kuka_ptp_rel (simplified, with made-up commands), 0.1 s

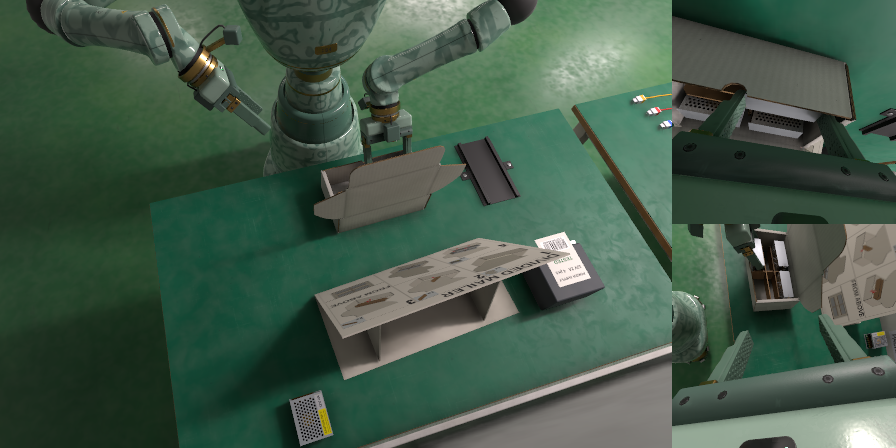R joints 66 71 -50 124 -104 74 -73, 450 -216 1098, 34 59 -74, 89 4 44, 80. L joints 90 20 -116 108 -163 84 -97, 480 66 873, 51 1 -86, -3 100 -1, 85. Torso joints 348. Base. Camera 988 -237 1737, -40 14 -90, 28 96 3

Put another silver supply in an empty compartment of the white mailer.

L: GRIP(100.4)
